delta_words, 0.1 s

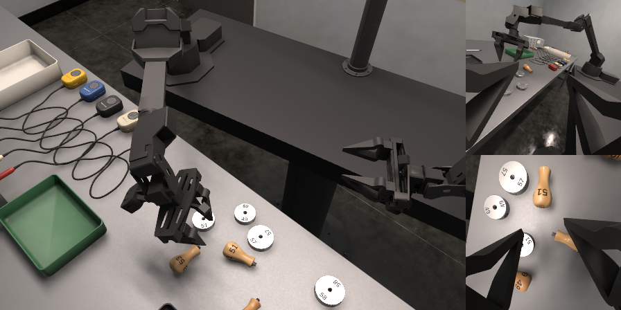R -62 683 383, 41 91 -9, -21 0 -98, 56. L 219 581 466, -98 0 20, 20 -1 98, 66. Camera 756, 0 76 65, 100 1 0

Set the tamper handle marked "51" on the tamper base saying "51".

R right 25 down 2 near 17 cw 10 tipright 2 L tipaway 0
